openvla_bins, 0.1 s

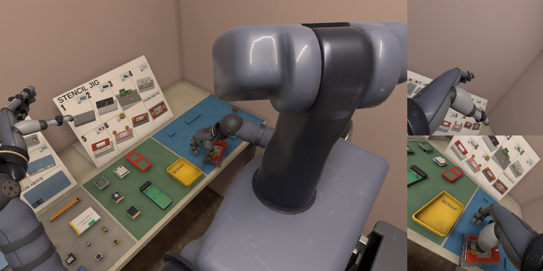R -4 67 1038, -1 72 70, -79 -44 43, 43, tips 15 14 125, 23 72 125, 6 72 125, -10 41 66, -21 39 59. L -356 -70 618, 49 -55 68, 82 55 -15, 96, tips 15 12 123, 21 -106 124, 4 -106 125, -13 -107 122, -28 -104 102. Base. Camera 824, 0 -71 -70

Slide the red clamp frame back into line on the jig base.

128 128 128 128 128 128 101 132 130 128 128 128 128 128 128 128 128 128 128 128 128 128 128 128 128 128 128 128 255 128 128 128 128 128 128 128 128 128 128 128 128 128 128 128 128 128 128
